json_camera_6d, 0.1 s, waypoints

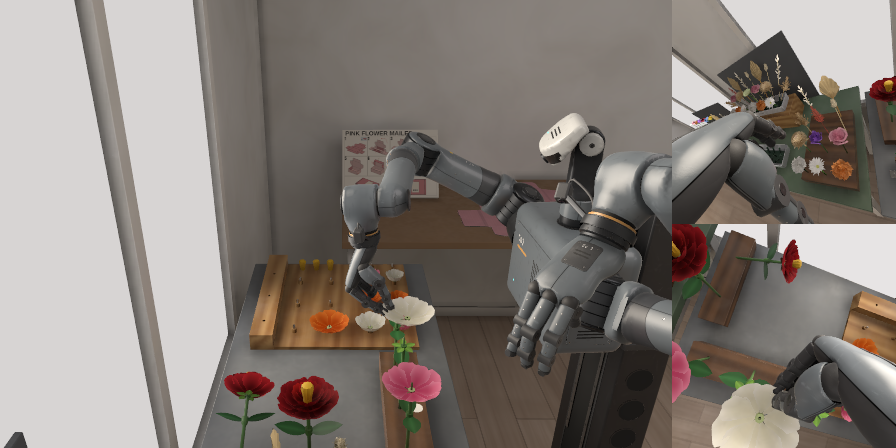R 100 169 1150, 66 75 2, -67 57 48, 0, tips 17 38 124, 24 53 125, 6 52 125, -13 41 60. L 276 144 727, 0 91 42, 80 -25 55, 96, tips 17 13 122, 29 -106 123, 6 -107 125, -18 -107 121. Base. Camera 910, -1 -91 -42
{"right": {"position": [0.100, 0.169, 1.150], "rotation": [-0.347, 0.328, -0.879, -0.668, 0.571, 0.477], "gripper": 0.000, "thumb": [0.017, 0.038, 0.124], "index": [0.024, 0.053, 0.125], "middle": [0.006, 0.052, 0.125], "ring": [-0.013, 0.041, 0.060]}, "left": {"position": [0.276, 0.144, 0.727], "rotation": [-0.605, -0.332, 0.724, 0.796, -0.253, 0.549], "gripper": 0.096, "thumb": [0.017, 0.013, 0.122], "index": [0.029, -0.106, 0.123], "middle": [0.006, -0.107, 0.125], "ring": [-0.018, -0.107, 0.121]}, "base": [0.000, 0.000, 0.000]}

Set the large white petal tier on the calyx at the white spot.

{"right": {"position": [0.087, 0.191, 1.126], "rotation": [-0.349, 0.325, -0.879, -0.668, 0.571, 0.477], "gripper": 0.000, "thumb": [0.018, 0.045, 0.122], "index": [0.024, 0.049, 0.124], "middle": [0.006, 0.049, 0.124], "ring": [-0.013, 0.041, 0.060]}, "left": {"position": [0.276, 0.144, 0.727], "rotation": [-0.602, -0.331, 0.727, 0.798, -0.254, 0.546], "gripper": 0.096, "thumb": [0.017, 0.013, 0.122], "index": [0.029, -0.106, 0.123], "middle": [0.006, -0.107, 0.125], "ring": [-0.018, -0.107, 0.121]}, "base": [0.000, 0.000, 0.000]}
